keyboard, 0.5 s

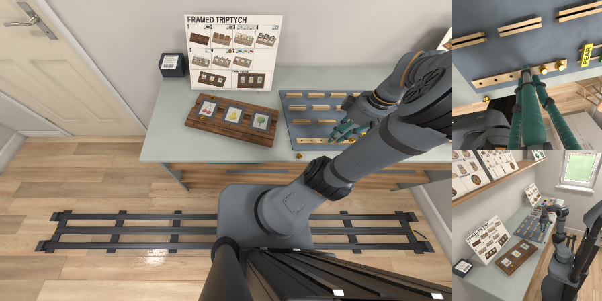R 448 523 333, 0 100 0, 87 0 50, 26. Base. Camera 564, 0 89 47, 100 0 0

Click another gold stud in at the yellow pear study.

> d1 f4 x19
